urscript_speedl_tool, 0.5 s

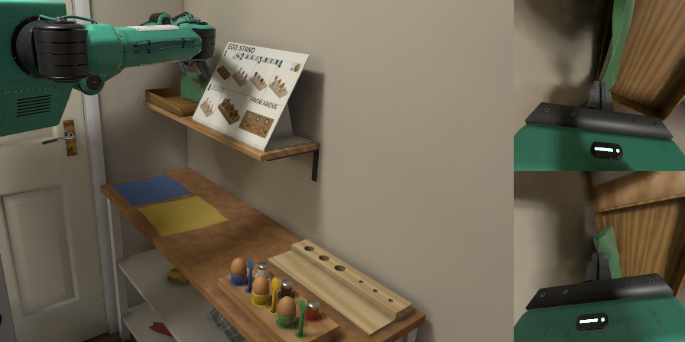R -183 268 1727, 36 89 29, -72 46 -52, 2. L -291 271 1871, 37 89 28, -71 46 -53, 2. Base. Camera 741, 1 35 93, 100 -3 0

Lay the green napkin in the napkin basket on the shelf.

speedl(in_tool([0.001, 0.056, 0.016, -0.04, 0.00, 0.00]), a=5) # right
rq_move(251) # right
speedl(in_tool([-0.001, 0.057, 0.016, -0.04, 0.00, 0.00]), a=5) # left
rq_move(249) # left
set_base([0.000, 0.000, 0.000])
